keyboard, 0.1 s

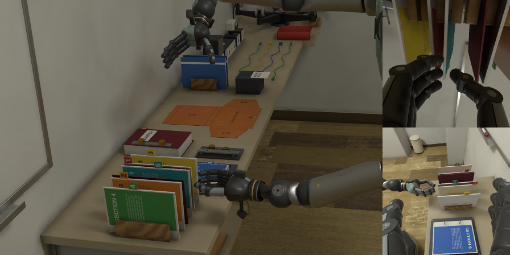R -41 545 1899, -24 48 -85, -96 1 27, 126, tips 0 -75 145, 23 74 147, 0 74 147, -23 74 147. L -21 834 1625, -91 1 41, -41 -3 -91, 9, tips 0 14 145, 23 -13 147, 0 -13 147, -23 -13 147. Base. Camera 956, -2 38 93, 100 6 0

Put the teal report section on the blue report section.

L> a8 r1 w6 x1
